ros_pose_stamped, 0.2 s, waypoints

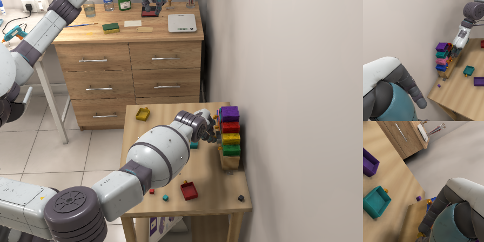R 893 65 900, 49 9 -87, 6 99 14, 1, tips 21 42 153, 24 71 155, 9 56 79. L 685 472 1208, 0 0 -100, -81 59 0, 11, tips 21 -35 153, 23 -80 154, 9 -54 92. Base. Camera 744 -831 1834, 3 72 -69, 100 -5 -1
right_pose: {position: {x: 0.8928, y: 0.0653, z: 0.9004}, orientation: {x: 0.049, y: 0.966, z: 0.060, w: 0.249}}
right_gripper: {position: 0.0007}
right_thumb: {thumb_x: 0.0207, thumb_y: 0.0423, thumb_z: 0.1527}
right_index: {index_x: 0.0242, index_y: 0.0712, index_z: 0.1549}
right_middle: {middle_x: 0.0091, middle_y: 0.0556, middle_z: 0.0794}
left_pose: {position: {x: 0.6853, y: 0.4717, z: 1.2084}, orientation: {x: 0.454, y: -0.891, z: -0.001, w: 0.001}}
left_gripper: {position: 0.0112}
left_thumb: {thumb_x: 0.0209, thumb_y: -0.0355, thumb_z: 0.1534}
left_index: {index_x: 0.0231, index_y: -0.0803, index_z: 0.1545}
left_middle: {middle_x: 0.0089, middle_y: -0.0539, middle_z: 0.0923}
base: {forward: 0.0000, left: 0.0000, turn_left: 0.000}

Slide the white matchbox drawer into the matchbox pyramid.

right_pose: {position: {x: 0.9053, y: 0.0647, z: 0.9004}, orientation: {x: 0.049, y: 0.965, z: 0.060, w: 0.250}}
right_gripper: {position: 0.0000}
right_thumb: {thumb_x: 0.0216, thumb_y: 0.0489, thumb_z: 0.1509}
right_index: {index_x: 0.0252, index_y: 0.0657, index_z: 0.1531}
right_middle: {middle_x: 0.0090, middle_y: 0.0556, middle_z: 0.0792}
left_pose: {position: {x: 0.6851, y: 0.4713, z: 1.2078}, orientation: {x: 0.451, y: -0.893, z: 0.000, w: -0.002}}
left_gripper: {position: 0.0118}
left_thumb: {thumb_x: 0.0210, thumb_y: -0.0349, thumb_z: 0.1534}
left_index: {index_x: 0.0225, index_y: -0.0811, index_z: 0.1543}
left_middle: {middle_x: 0.0089, middle_y: -0.0540, middle_z: 0.0925}
base: {forward: -0.0001, left: -0.0002, turn_left: -0.001}
